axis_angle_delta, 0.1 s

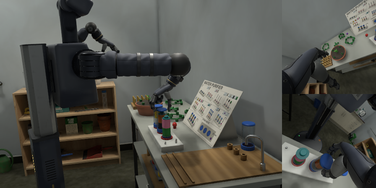R 465 -108 164, 0 1 -100, -87 49 1, 60, tips 15 9 124, 23 84 125, 7 84 125, -10 41 66, -21 39 59. L 403 378 426, 0 0 -100, -98 18 0, 96, tips 15 12 123, 21 -106 124, 4 -106 125, -13 -107 122, -28 -104 102. Base. Camera -261 -1140 502, 50 85 -20, 86 -51 -5

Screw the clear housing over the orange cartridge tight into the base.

right position: 0.0 0.0 0.0; rotation: -0.02 -0.01 1.00 27.0; gripper: 6.0; thumb: 0.0 0.0 0.0; index: 0.0 0.0 0.0; ring: 0.0 0.0 0.0; little: 0.1 0.0 0.0
left position: 0.0 0.0 0.1; rotation: -0.83 -0.55 -0.10 0.1
